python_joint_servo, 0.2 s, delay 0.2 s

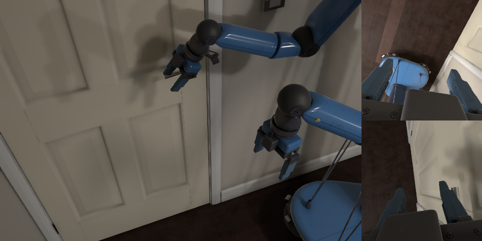R joints 10 26 86 -9 -80 -17, 686 -355 1076, 50 -24 -83, 3 -96 29, 58. L joints -18 21 100 0 -114 31, 543 61 1072, 13 -5 -99, 21 -97 7, 94. Torso joints 820. Camera 938 630 1942, -18 -67 -72, -94 33 -7
right.servo_j([0.173, 0.459, 1.507, -0.149, -1.397, -0.304])
right.gripper.move(0.058)
left.servo_j([-0.321, 0.375, 1.744, 0.004, -1.983, 0.541])
left.gripper.move(0.094)
torso.move(0.820)

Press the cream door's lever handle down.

right.servo_j([0.271, 0.287, 1.604, -0.200, -1.066, -0.444])
right.gripper.move(0.052)
left.servo_j([-0.231, 0.228, 1.934, 0.004, -1.973, 0.541])
